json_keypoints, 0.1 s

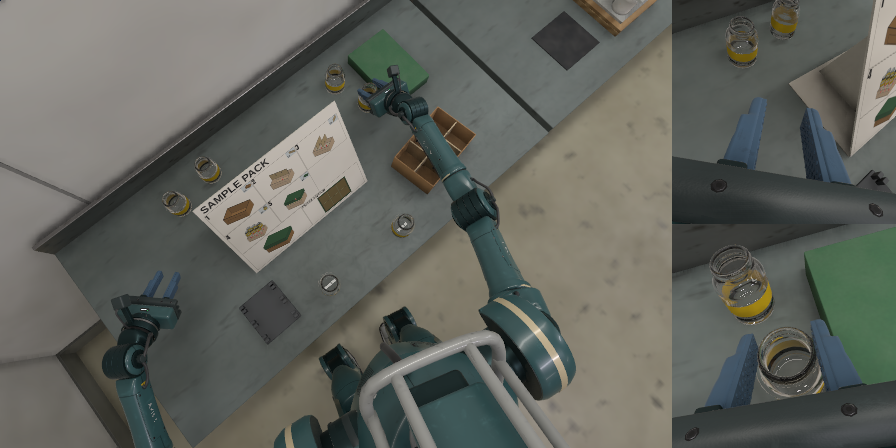R 770 -353 88, 82 9 -57, 12 -99 3, 44. L 526 348 207, 67 -46 -58, -57 -82 1, 30. Base. Camera 270 49 1121, 18 -11 -98, -50 -87 0
{"right": {"points": [672.3, -363.8, 156.1, 766.3, -321.5, 86.7, 774.2, -385.1, 88.3]}, "left": {"points": [446.5, 403.3, 277.4, 512.2, 327.1, 207.5, 540.6, 368.3, 207.1]}, "base": [0.0, 0.0, 0.000]}

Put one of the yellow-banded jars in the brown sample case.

{"right": {"points": [672.3, -363.7, 155.6, 766.9, -326.5, 86.3, 773.6, -380.1, 87.7]}, "left": {"points": [446.5, 403.3, 277.4, 512.3, 327.1, 207.4, 540.7, 368.3, 207.1]}}
